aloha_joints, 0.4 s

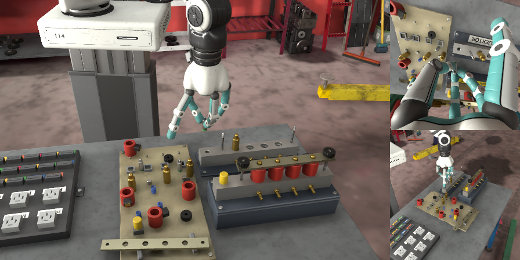R joints -49 27 117 0 36 -12, 369 351 1010, 0 0 -100, 48 88 0, 7, tips 0 -12 146, 96 -31 142, 7 9 146, -7 9 146, -93 -31 143. Torso joints 804. Camera 1068 368 1477, -81 -5 -58, -6 100 1
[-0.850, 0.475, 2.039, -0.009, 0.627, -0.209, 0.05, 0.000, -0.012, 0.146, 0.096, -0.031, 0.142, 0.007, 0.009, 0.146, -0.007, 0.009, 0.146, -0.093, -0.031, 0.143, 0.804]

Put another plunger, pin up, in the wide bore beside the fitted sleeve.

[-1.017, 0.601, 1.841, -0.001, 0.696, 0.570, 0.00, 0.000, -0.006, 0.142, 0.093, -0.030, 0.144, 0.002, 0.003, 0.142, -0.002, 0.004, 0.143, -0.090, -0.030, 0.145, 0.804]
